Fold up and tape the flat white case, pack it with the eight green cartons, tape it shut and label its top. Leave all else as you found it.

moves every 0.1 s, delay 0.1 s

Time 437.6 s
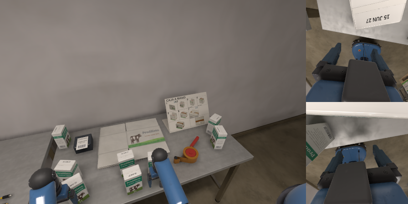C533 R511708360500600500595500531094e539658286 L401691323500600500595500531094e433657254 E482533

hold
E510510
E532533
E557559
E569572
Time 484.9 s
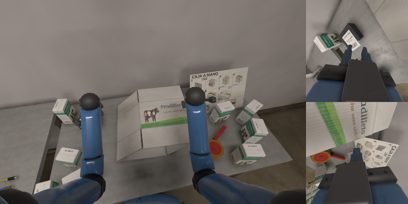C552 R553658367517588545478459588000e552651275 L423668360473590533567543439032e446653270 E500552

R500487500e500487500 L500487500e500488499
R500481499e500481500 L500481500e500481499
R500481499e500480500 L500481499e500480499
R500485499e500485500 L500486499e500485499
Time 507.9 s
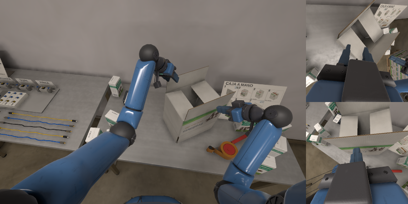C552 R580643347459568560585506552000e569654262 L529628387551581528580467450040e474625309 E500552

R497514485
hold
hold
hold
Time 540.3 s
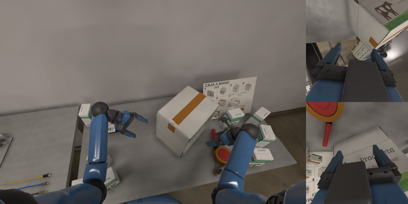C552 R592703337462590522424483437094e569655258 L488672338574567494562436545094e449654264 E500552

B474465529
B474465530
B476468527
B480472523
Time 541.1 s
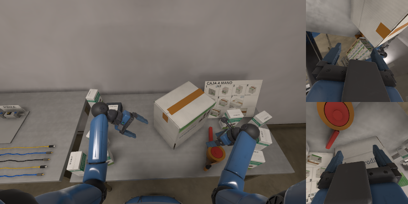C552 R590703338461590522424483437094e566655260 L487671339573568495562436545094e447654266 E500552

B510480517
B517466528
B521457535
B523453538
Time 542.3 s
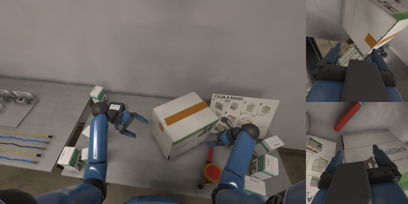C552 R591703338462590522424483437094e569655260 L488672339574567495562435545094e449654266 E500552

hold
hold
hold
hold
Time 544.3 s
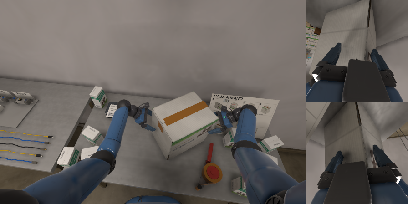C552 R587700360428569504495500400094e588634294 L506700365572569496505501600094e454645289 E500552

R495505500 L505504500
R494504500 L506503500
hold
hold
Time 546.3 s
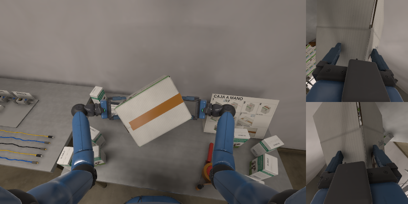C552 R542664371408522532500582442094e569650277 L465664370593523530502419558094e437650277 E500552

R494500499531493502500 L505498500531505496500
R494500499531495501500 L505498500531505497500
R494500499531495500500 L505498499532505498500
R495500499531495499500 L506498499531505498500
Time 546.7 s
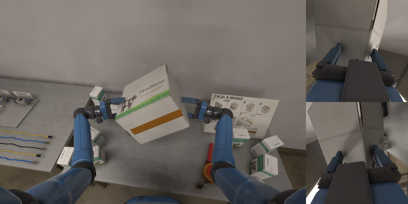C552 R541663371404504529500599486094e570648279 L465664371596506528502401515094e436648280 E500552

R495500499531495499500 L506498500531504499500
R495500500531495499500 L506498500532505499500
R495500500530495498500 L506499499532505500500
R494500500530495497500 L505498499531505501500
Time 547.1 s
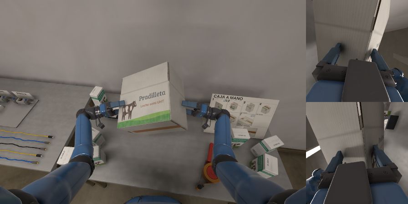C552 R541663371403492522500594533094e572645286 L465664371598494521501405468094e434645286 E500552

R494500499531495496500 L505498499531506502500
R494499499531494494500 L506498499531507504500
R494499500531494492500 L506498498531507506500
R495500500531494491500 L506499498531508508500
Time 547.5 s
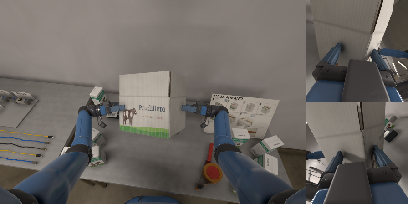C552 R541663370401491509500569572094e574639295 L466664371599492510501430429094e431640294 E500552

R496502500531494488500 L506501498531508511500
R496506499530494484500 L505504496531507515500
R497515496527492481500 L504514487527504519500
R498525493524491479500 L504524477523501521500
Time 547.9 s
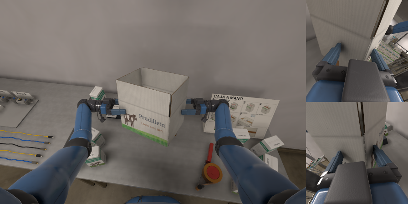C552 R541665370400507499501529596094e575636298 L466665370600508500502470405094e431637297 E500552

R498530489519489480500 L506531465516497521500
R497533485512488481500 L507533456508493520500
R497535483509487481500 L509535450504491519500
R496541481507486480500 L511540443500489519500
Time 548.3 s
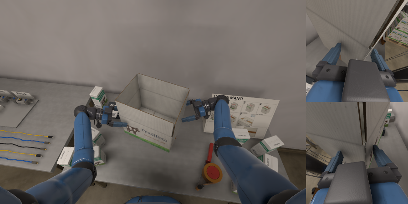C552 R542677366408536488489503599094e573636299 L466677358592538512514496401094e438650275 E500552

R495546478506484479500 L512545436496487520500
R493550479506485481500 L513549438494488518500
R493553481505488485500 L512550446495490514500
R493546486503492490500 L510544462496494509500
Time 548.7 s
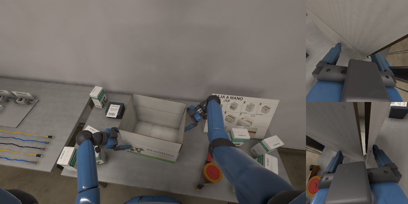C552 R542696358427563474466499594094e568638298 L468696333572564528536500407094e450657240 E500552

R494535493502497495500 L508534481498499504500
R495522498 L506520494
R495510499 L505508498
hold
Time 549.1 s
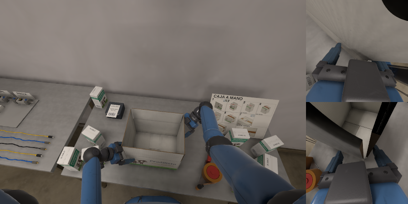C552 R542711355436571470457500590094e566636301 L469711323563571531544500410094e453655228 E500552

hold
R495490499500502501500 L504490501
R495477501499503503500 L504477506500505497500
R496463507498507507500 L502462523502509493500
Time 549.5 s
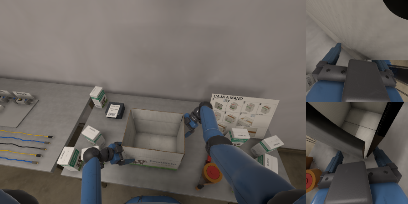C552 R542710355436571470457500591094e566637300 L469710323563571531544501410094e453655228 E500552

R496453512496512512500 L499452540504513488500
R495449518494516518500 L498448556505517482500
R494451521493518522500 L498450565505519478500
R493455521492517522500 L500455561503518478500
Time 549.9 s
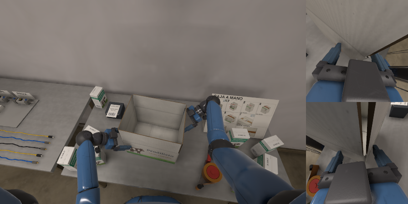C552 R542691360422559477471499596094e569638298 L467691339578558524530499405094e447657250 E500552

R492461518492515520500 L502460551500515480500
R492463515491514519500 L503462543497513480500
R492464511485514520500 L505463534490510478500
R492467509478513522500 L506466525482506477500
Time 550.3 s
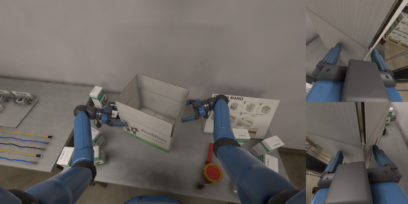C552 R541673367405531491492506600094e574636298 L465674363595531507510493401094e435646283 E500552

R493478506473511521500 L506477513475501478500
R495488504470509518500 L506488503472497481500
R497495502469508514500 L505494498470496486500
R497498500469507510500 L504496497470496489500
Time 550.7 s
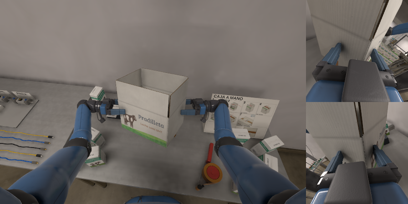C552 R540664370400500500500542591094e575636298 L465664371600500503502457410094e430637297 E500552

R497499499469507508500 L504498496470496490500
R497500499469507506500 L504498496469495492500
R496500499469507504500 L504498497469496494500
R496500500469506503500 L504497498469497494500
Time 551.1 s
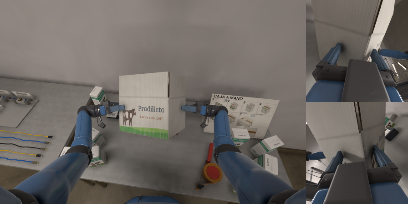C552 R540663370401490512500579562094e573641292 L465664371599492515503421439094e432642291 E500552

R496500500469505502500 L504497498469497495500
R496500500469505501500 L504498498469496496500
R496500500469505500500 L504497498469496496500
R497500499469505500500 L504497498469496496500
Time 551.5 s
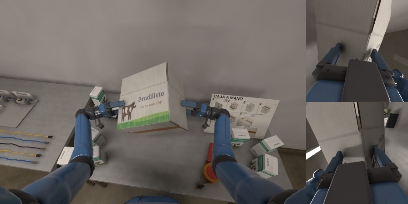C552 R540663370403496523500598519094e571646283 L465664371597498525503402481094e434647283 E500552

R496501499469505499500 L505497498469496497500
R496500499469505499500 L505497499469496498500
R496500499469505498500 L504497500469495499500
R496501499469506497500 L504498499469494500500
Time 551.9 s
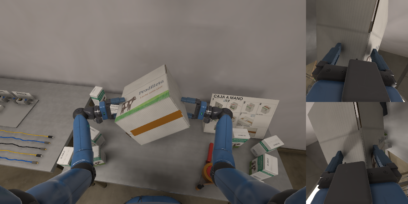C552 R541663370405508530500596472094e569649278 L464664371595511530502404528094e436649278 E500552

R497505499469507495500 L505502499469493501500
R498509498470507493500 L506506499469492503500
R502516496470507492500 L510514498469492506500
R508524493469507491500 L515521497470493507500
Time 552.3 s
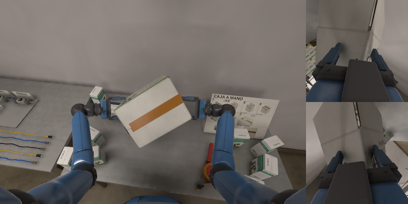C552 R542665370409529531500573431094e568650277 L464666370591531529503428569094e437650277 E500552

R518529488468507490500 L526526494469494508500
R527531483468506490500 L535529492469495509500
R533532480470505490500 L541529490471497510500
R535532478472504490500 L544529489473498510500
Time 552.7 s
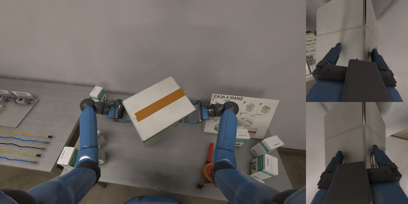C552 R551676366418553522497534406094e570649278 L473677367582555515505467594094e441649280 E500552

R535532478478503491500 L544530489479499509500
R534532478485502493500 L543531488487500507500
R529532480493501496500 L539531489494500504500
R523532483498501498500 L533530491
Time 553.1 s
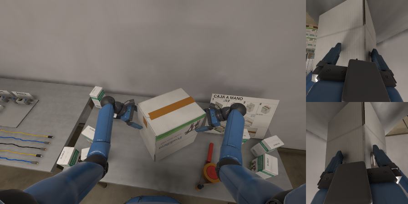C552 R568690357427568508491502400094e575646281 L489691362572569494509498600094e448647285 E500552

R512527488 L522524494500499499500
R503519492 L512517498
R497511496 L507509501500498499500
hold
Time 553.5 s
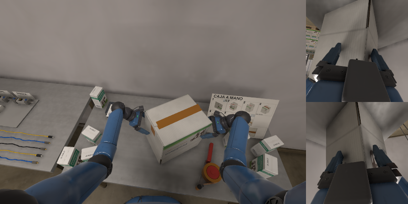C552 R576701353429570509489501401094e578646281 L497701360571570492511500599094e451647286 E500552

hold
hold
R499503497 L502500501
R503502497 L498499501
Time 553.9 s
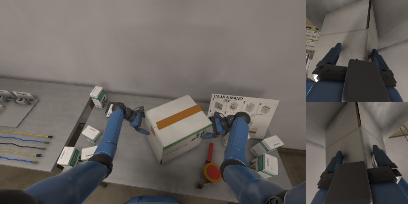C552 R576702353429570509489501401094e578646281 L498702360571570492511500599094e451646286 E500552

R511498497 L490496502
R520493497499501499466 L481491502501500499460
R526492492497506498500 L476482504506504499460
R528496485494512496500 L476474506511510498460
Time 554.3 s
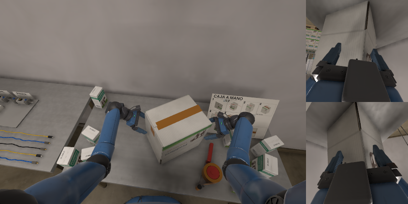C552 R582701351429570508488499401093e580645281 L492699361572569493511498599094e449647285 E500552

R523509478490522493500 L483472510518517496500
R517523472487530491500 L493473513524522495460
R512531467486534489500 L499475515528525495460
R510533466487535489500 L501476516531526495460
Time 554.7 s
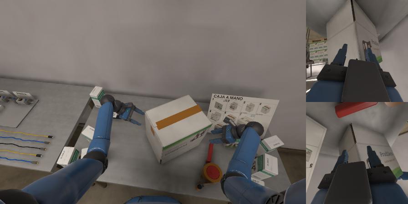C552 R592706341443580520453488413060e577650270 L486688366574567494536468587054e446645289 E500552

R507527471489530491500 L503477515532527495460
R505519479492521493500 L504478513532528495460
R503510490496511496500 L505480511531528495469
R501503497 L506481508531528496500
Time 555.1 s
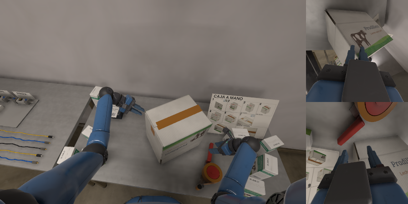C552 R595717330462589526422484440060e566656255 L488678372577564494560431542010e446641295 E500552

L507483506531529496500
L508484504531529496500
R500500500 L508485502530529497500
L508485501530530497500
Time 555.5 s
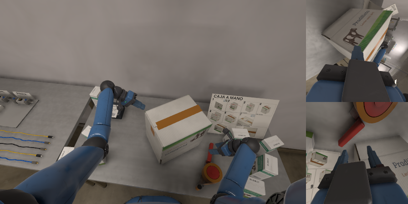C552 R595717330463589526421484441060e565656254 L490671374577562490560422479000e447638300 E500552

L508485500530530496500
L508486499530530495500
L509487499530530495500
L509487500530529496500
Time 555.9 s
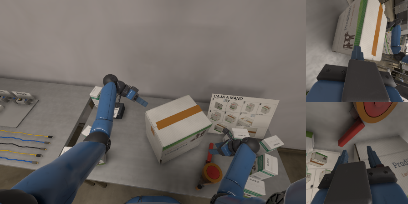C552 R595717330463589526421484441060e565656254 L494664374575564484532442425000e449634304 E500552

L509486501529529496500
L508487500528529495500
L507489500523524496500
L504493500517517497500
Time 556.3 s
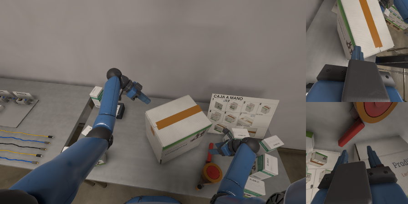C552 R595717330463589526421484441060e565656254 L498659374572566480491480403000e451631307 E500552

L502496500509509498500
L501498500
hold
L500499500500500500500
L500500500
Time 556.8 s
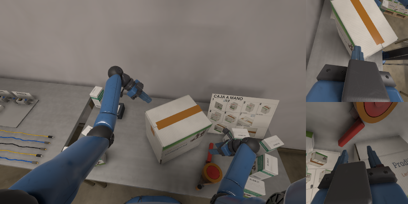C552 R595717330463589526421484441060e565656254 L499657375571567479479491403000e452630308 E500552

B497505496
B492516489
B487527483
B483535478
